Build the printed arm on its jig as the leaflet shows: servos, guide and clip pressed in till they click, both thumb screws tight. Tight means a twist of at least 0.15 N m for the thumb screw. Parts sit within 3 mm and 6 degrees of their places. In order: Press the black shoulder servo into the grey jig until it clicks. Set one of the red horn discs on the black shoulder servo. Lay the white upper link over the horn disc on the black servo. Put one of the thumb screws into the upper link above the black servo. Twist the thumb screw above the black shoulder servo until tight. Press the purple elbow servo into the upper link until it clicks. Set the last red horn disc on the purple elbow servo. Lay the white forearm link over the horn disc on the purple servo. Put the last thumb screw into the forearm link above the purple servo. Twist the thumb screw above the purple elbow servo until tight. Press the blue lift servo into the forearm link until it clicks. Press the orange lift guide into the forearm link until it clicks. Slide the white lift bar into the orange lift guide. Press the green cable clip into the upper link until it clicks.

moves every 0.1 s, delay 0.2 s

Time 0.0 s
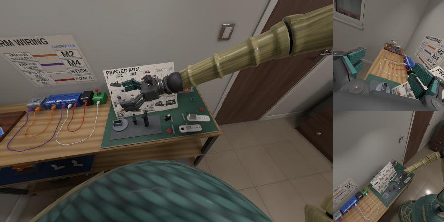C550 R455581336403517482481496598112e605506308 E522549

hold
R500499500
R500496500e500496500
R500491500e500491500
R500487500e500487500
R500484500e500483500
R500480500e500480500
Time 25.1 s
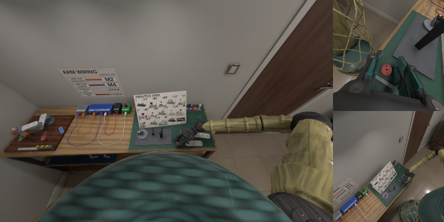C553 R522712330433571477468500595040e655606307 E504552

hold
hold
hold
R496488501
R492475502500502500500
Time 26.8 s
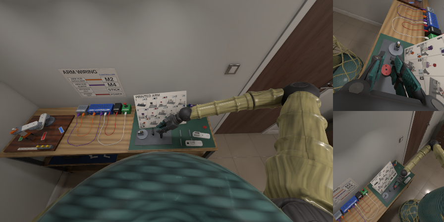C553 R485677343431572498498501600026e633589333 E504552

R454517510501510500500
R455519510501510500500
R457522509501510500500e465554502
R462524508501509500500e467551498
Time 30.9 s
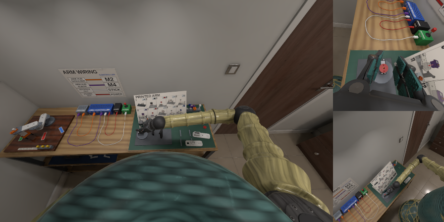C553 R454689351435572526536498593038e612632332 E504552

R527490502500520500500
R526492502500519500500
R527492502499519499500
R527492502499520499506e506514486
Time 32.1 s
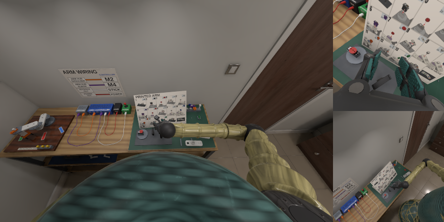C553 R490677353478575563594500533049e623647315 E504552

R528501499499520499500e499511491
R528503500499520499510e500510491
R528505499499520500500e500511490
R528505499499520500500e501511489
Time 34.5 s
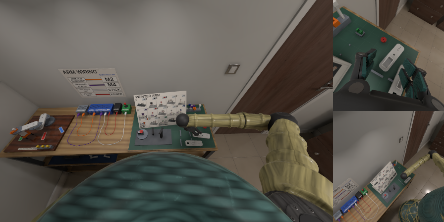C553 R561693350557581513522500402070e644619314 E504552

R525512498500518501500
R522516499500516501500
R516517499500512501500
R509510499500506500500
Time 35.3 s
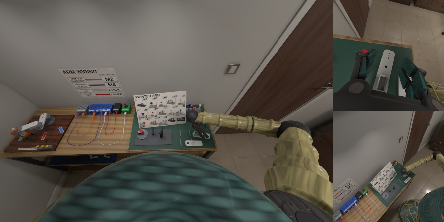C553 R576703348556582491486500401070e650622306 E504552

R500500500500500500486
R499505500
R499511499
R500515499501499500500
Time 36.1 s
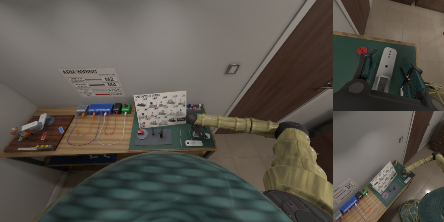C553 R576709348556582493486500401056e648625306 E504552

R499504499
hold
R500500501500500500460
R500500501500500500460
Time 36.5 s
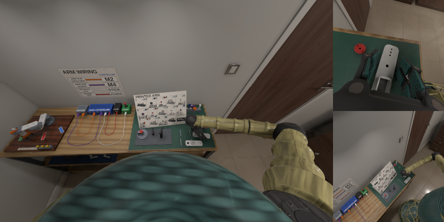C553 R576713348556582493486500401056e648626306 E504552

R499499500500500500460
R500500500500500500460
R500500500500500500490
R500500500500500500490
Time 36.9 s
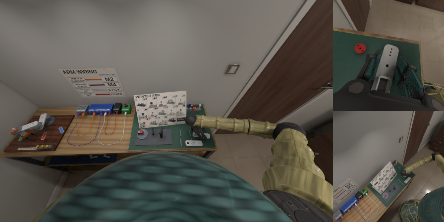C553 R576713348556582493486500401043e648626306 E504552

R500500500500500500490
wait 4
R495489500500497500500e500499500
R491478500500492500500
R485476501500487500500
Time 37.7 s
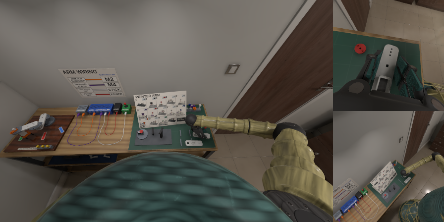C553 R575711348556582493488500401043e648626306 E504552

R480481501500483500500
R476485502500482500500
R476488502500482500500
R477489502500481500500
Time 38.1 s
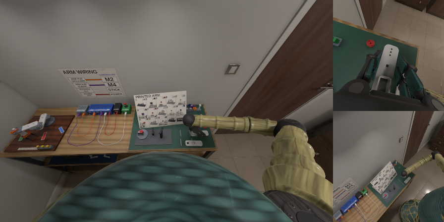C553 R568702349556583507512500401043e646622310 E504552

R477490501500481500500
R476490501500481500500
R476490502500481501500
R476490502499481501500e493494510
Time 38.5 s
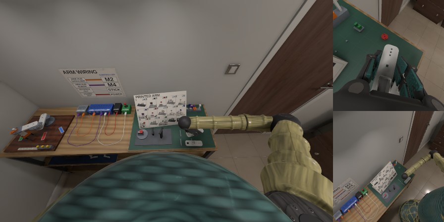C553 R557698350552582523540501408043e642618316 E504552

R476490501499481500500
R477491501500482500500
R476490502500482501500
R476491501500481500500
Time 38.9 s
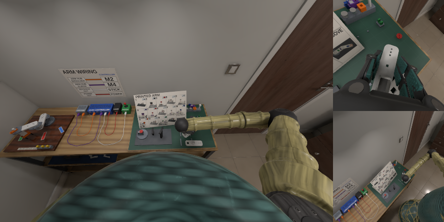C553 R547693351543583536564500423043e639615321 E504552

R476491501500481500500
R477491501500481501500
R476490502500481501500
R476490501499481500500
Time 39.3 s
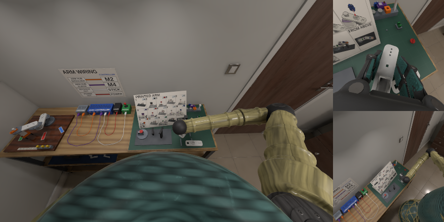C553 R537689351530583547584500445043e636610326 E504552

R476491501499481500500
R476491501500481500500
R476490501500481501500
R476490501499481501500
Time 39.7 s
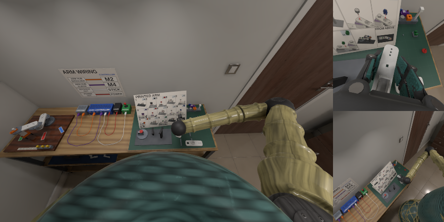C553 R526685352516583553596500471043e633605330 E504552

R476490501500481500500
R476491501500481500500e496489505
R476491501499481500500
R476491501499481501500
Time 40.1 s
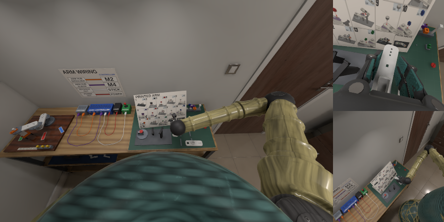C553 R516682352500583555600500500043e631599333 E504552

R476492500500481501500
R476492500500481500500
R475492501499481500500
R475493501499481500500
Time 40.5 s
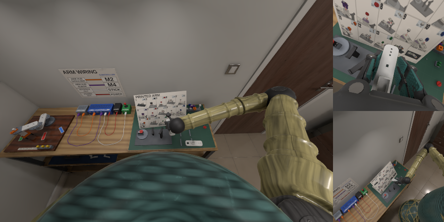C553 R505678353485583553596500528043e628593336 E504552

R475495500500481500500
R475496500500481501500
R475497500499481500500
R475497499499481500500
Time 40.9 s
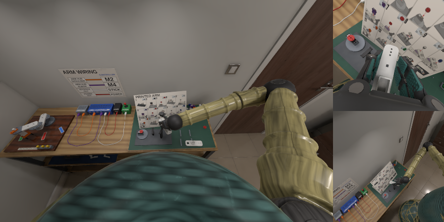C553 R494676353470584546584500555043e624586340 E504552

R475499499499481500500
R475500500500481500500
R475500499500481500500
R475500499499481500500e481483510
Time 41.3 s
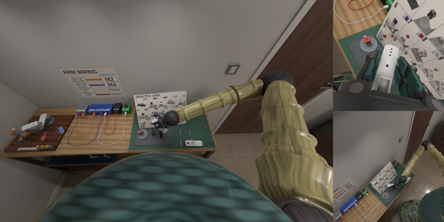C553 R483676353459584535565500576043e617579344 E504552

R475501499499481500500
R476504499500481501500
R477506499500481501500
R478509498500481501500
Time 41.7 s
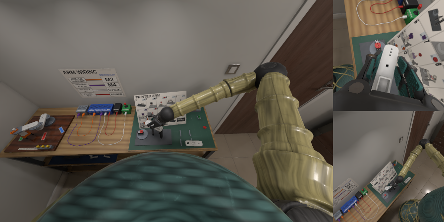C553 R472677352450584522540500592043e607571349 E504552

R480513498500481501500
R482519497500482501500
R485522497500482501500
R489524497500486501500
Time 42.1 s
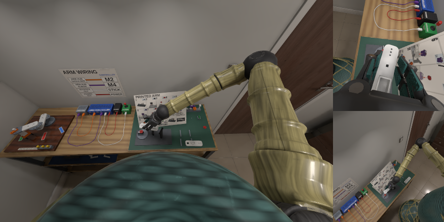C553 R464683351445583507512500599043e591562354 E504552

R493521499500491501500
R497513499501495501500
hold
R501500500500500500500
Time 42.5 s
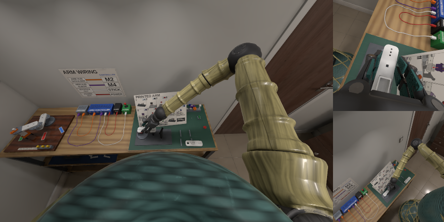C553 R460692351443582498496500600043e579559357 E504552

hold
hold
hold
R500499499
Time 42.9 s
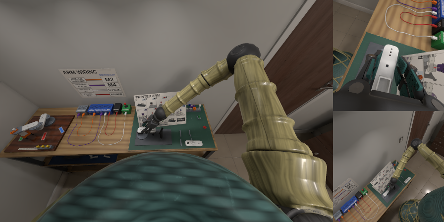C553 R460692351443582498496500600043e578559357 E504552

R501501499
R501504500500500499500
R501505500
R500504499
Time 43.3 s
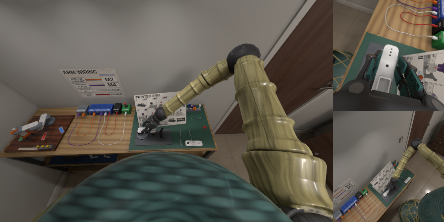C553 R460693351443582498496500600043e578559357 E504552

R500503499
hold
R500500500
hold
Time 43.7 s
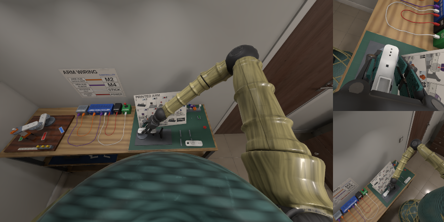C553 R460694351443582498496500600043e578561357 E504552

hold
R500501500499500500500
R500502500
R500502500
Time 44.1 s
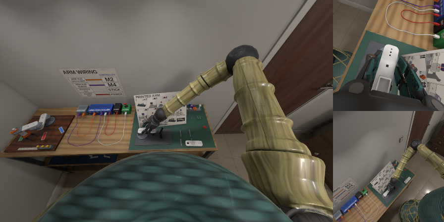C553 R461694351443582497496501600043e577560357 E504552

R500502500
R501502500
R501502500
R500501500
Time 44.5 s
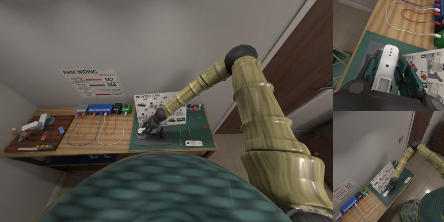C553 R461695351443582497496501600043e577560357 E504552

hold
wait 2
R500502500
R500504500
hold
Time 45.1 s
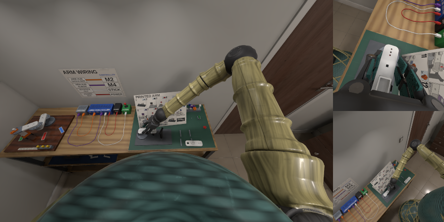C553 R461696351443582497496501600043e577561357 E504552

hold
R500501500500500500515
R500501500500500500511
hold
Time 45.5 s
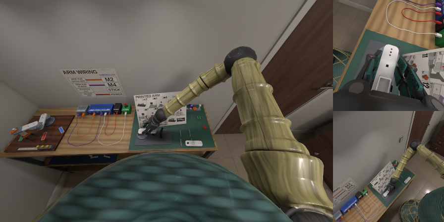C553 R461697351443582497496501600043e577562357 E504552

hold
hold
hold
R499487500
R501474500
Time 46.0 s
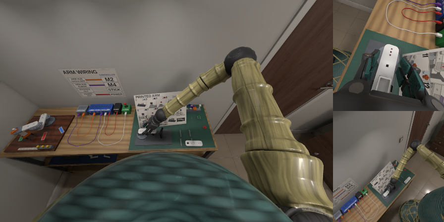C553 R461697351443582497496501600054e577562357 E504552

R508468503500501501500
R517470507500503502500
R531477514500506503500
R542484519500508504503
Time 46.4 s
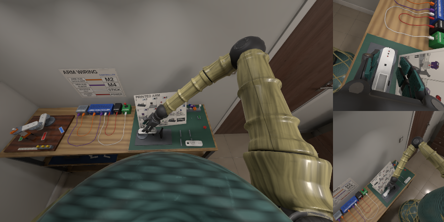C553 R465685353442582499499500600054e582550355 E504552

R547490520500509504500
R548493520500509504500
R548496519500509504496
R548498519500509504495
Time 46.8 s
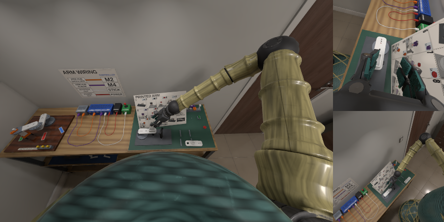C553 R484679361438578507512500599057e607551347 E504552

R550500518501509504500
R550500518501509504500
R551500517501509504500
R550501517501509503500
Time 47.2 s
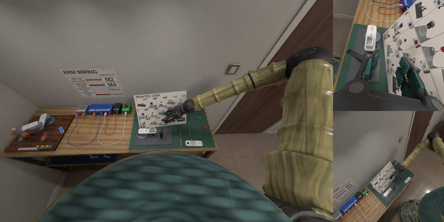C553 R506679369435574516525501597052e629555335 E504552

R549502517501509503500
R548502518501508503503
R548502518502508503500
R548503519502509503495
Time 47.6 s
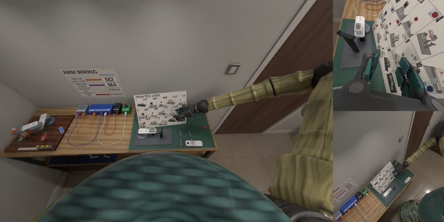C553 R528679376434570526537501593055e645556322 E504552

R547506521501509503500
R543507526502508503500
R538511532502509503500
R533514537502509503500
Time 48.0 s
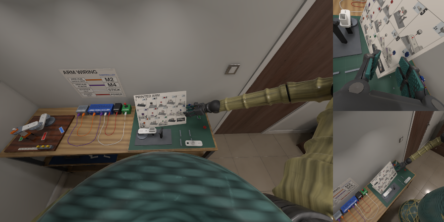C553 R549681386434566536549501587050e654558313 E504552

R522518541502509502500
R508521542502510502500
R495520536502509502500
R487518527502507501500
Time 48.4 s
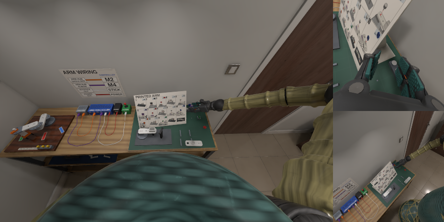C553 R558689403437562546560501580050e655570313 E504552

R481516522501506501500
R483517518501505501500
R486518514501504500500
R491513507
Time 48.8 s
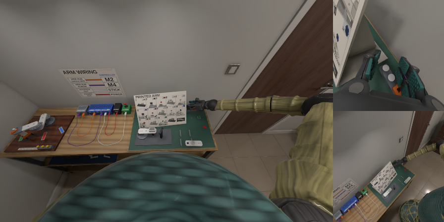C553 R552697414440561552567501575050e654589314 E504552

R496504502501501501500
hold
R499500499
hold
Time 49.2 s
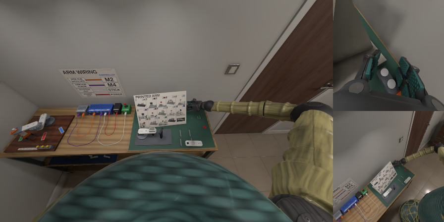C553 R550701415441560554568501573050e653597313 E504552

hold
hold
R498499500
hold
hold
